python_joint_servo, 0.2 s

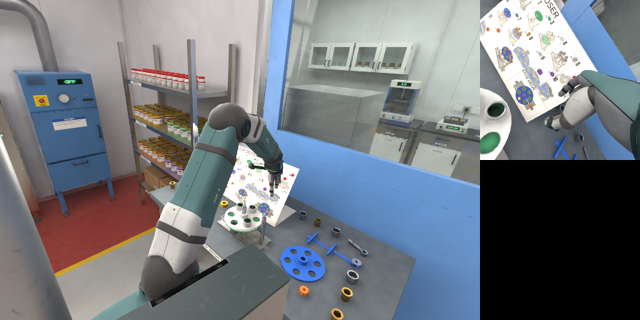R joints 68 31 95 17 -7, 306 -579 202, -6 -3 -100, 46 -89 0, 36, tips 15 11 125, 15 83 126, 6 43 74. Torso joints 718. Base. Camera -281 113 729, 71 -58 -40, -62 -78 5
arm.servo_j([1.187, 0.549, 1.657, 0.292, -0.115])
arm.gripper.move(0.036)
arm.move_thumb(0.015, 0.011, 0.125)
arm.move_index(0.015, 0.083, 0.126)
arm.move_middle(0.006, 0.043, 0.074)
torso.move(0.718)
base.move(0.000, 0.000, 0.000)

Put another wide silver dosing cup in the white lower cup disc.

arm.servo_j([1.274, 0.645, 1.513, 0.331, -0.171])
arm.move_middle(0.006, 0.043, 0.073)
